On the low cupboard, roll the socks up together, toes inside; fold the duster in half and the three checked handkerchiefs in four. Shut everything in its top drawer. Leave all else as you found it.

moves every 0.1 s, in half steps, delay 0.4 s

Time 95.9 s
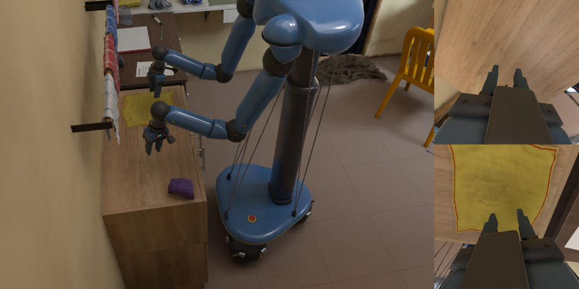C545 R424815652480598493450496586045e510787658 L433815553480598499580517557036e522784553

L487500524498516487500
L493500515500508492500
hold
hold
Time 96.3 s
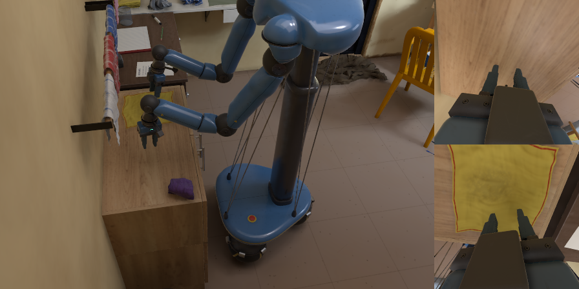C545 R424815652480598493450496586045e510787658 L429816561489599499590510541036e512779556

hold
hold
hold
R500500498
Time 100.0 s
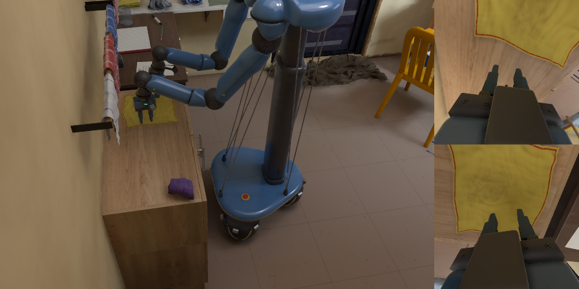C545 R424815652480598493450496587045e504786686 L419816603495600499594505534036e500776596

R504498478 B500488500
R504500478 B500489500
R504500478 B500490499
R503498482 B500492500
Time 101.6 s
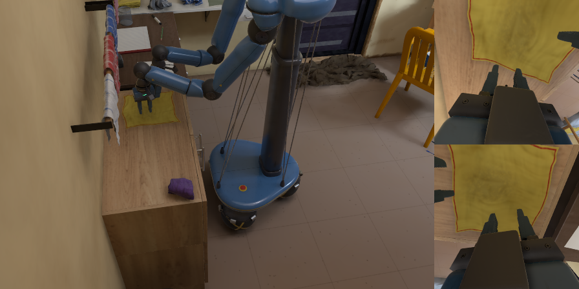C545 R424815652480598493450496586045e499785696 L417816619495600499594505534036e497776612

R500508500e500508500 L500508500e500508500
R500522500e500524500 L500522500e500524500
R500536500e500538500 L500536500e500538500
R500540500e500542500 L500540500e500542500
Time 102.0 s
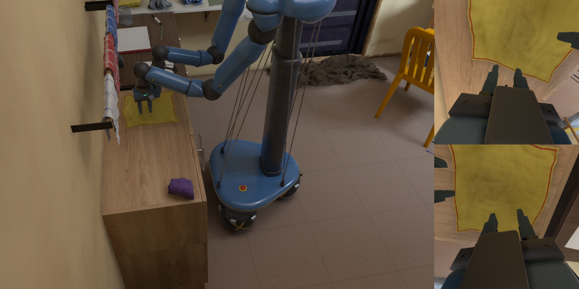C545 R424815652480598493450496586045e499785696 L417816619495600499594505534036e497776612

R500536500e500538500 L500536500e500538500
R500522500e500524500 L500520500e500524500
hold
R502498500
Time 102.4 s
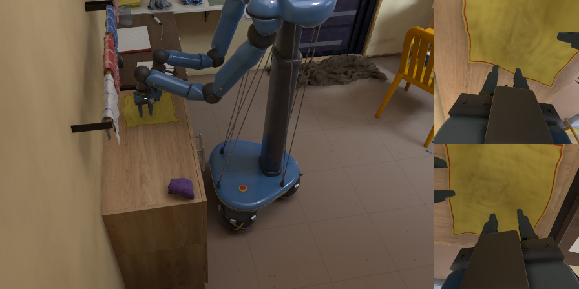C545 R424821652480598493450496586045e499789696 L417822619495600499594505534036e497781612

hold
hold
hold
R490496510502486498491 L496498499500502498500
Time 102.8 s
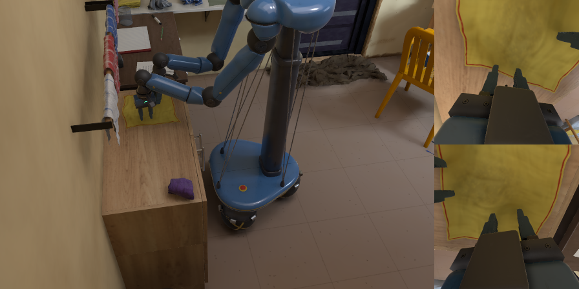C545 R424825652480598493450496586045e499795696 L417826619495600499594505534036e497786612

R482492521507470495500 L492494499500504498500
R477490524507464495500 L490492498500504498500
R474492522507466495500 L488494498500504498500
R470494521509466496500 L484494497500506498500
R469494517509466496500 L484496497500506498500
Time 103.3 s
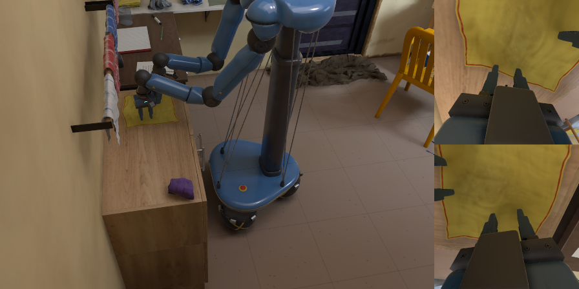C545 R424825652481598493448496585045e499795696 L417826619496600499594505534036e496786612

R467496516507466495500 L482496497500504498500
R467498514507466495500 L482498497500504498500
R465498514507464495500 L480498496500506498500
R463498512507464495500 L480498496500506498500
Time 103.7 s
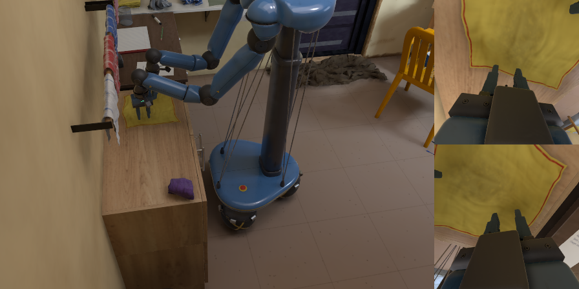C545 R417823658487599494425494566036e492792695 L413824618497600499595503530036e493783611

R462500509505466495500 L478498496501504496500
R458500507503466494500 L476500496501504496500
R455502504503466494500 L474502495500504498500
R451506501503466494500 L472506495500504498500
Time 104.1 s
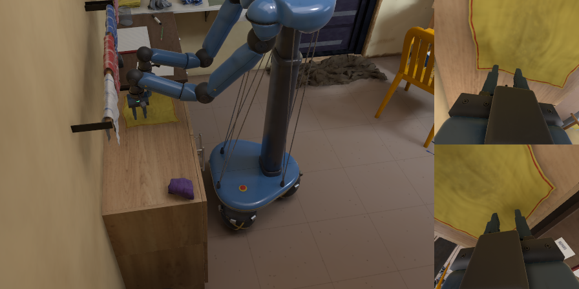C545 R409823661492600497410494543036e484788694 L409824617499600500596501526036e488780611

R447508500501464494500 L470506495500506498500
R443508500501464494500 L469506494500506498500
R442510497501466494500 L464508495500504498500
R443512498501468494500 L467508494502504498500
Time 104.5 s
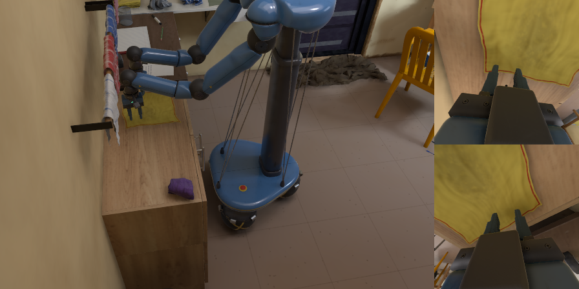C545 R400823663497600499402497518036e474782692 L404824616502600500597498523036e482775611

R465506500501480496500 L480504496
R490500500 L494500499
hold
hold
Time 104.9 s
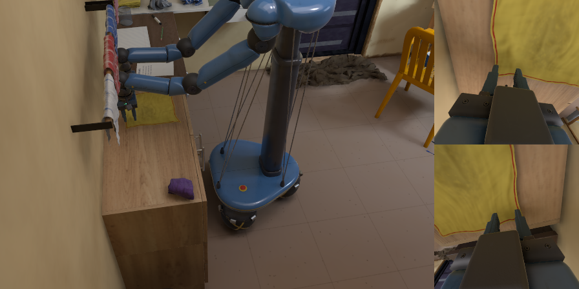C545 R389825663502600500400502494036e461769689 L398826615504600500598496520036e474766611

hold
hold
R500502498
R502500498
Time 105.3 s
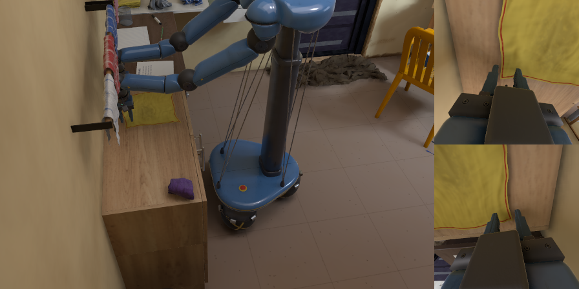C545 R383826663505600501402505482036e456762688 L394827615504600501598496518036e471762610

hold
hold
hold
R500514500 L500510500
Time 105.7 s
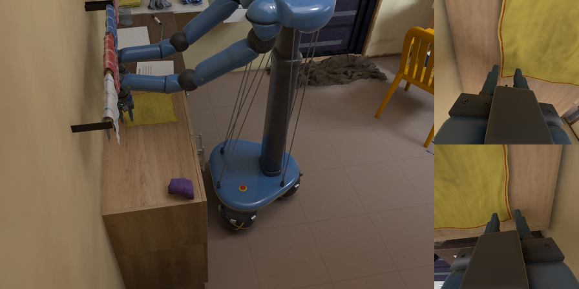C545 R383826663505600501402505482036e456762688 L394827615504600501598496518036e472763610

R498526502500500502500 L498522498498500500500
R498524502 L498522498
R500518500 L500518500
R500512500 L502514502
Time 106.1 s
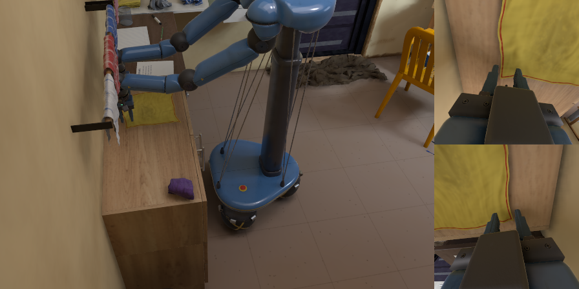C545 R383826662504600501402505482036e456762688 L394827615504600501598496518036e472763610

R500510500 L500510500
L500504500
hold
R500502500500500500494 L500500500500500500494
